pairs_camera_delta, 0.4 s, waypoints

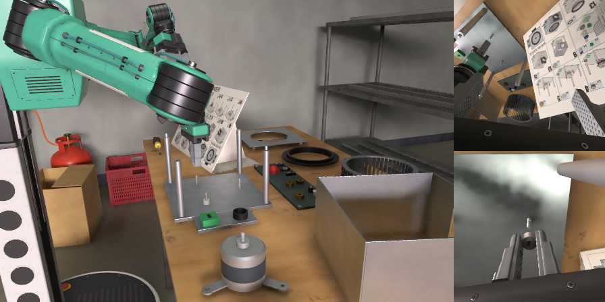R -94 32 1065, 3 96 29, -44 -25 86, 17. L -168 -290 1237, 35 93 -6, 52 -14 84, 110. Base. Camera 439, -3 -95 -30

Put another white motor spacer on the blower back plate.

R: position x=-1 y=+8 z=+1 rotation rx=+0.1 ry=+0.0 rz=+0.0 grip=-4 | L: position x=+0 y=+0 z=+0 rotation rx=+0.0 ry=-0.1 rz=+0.1
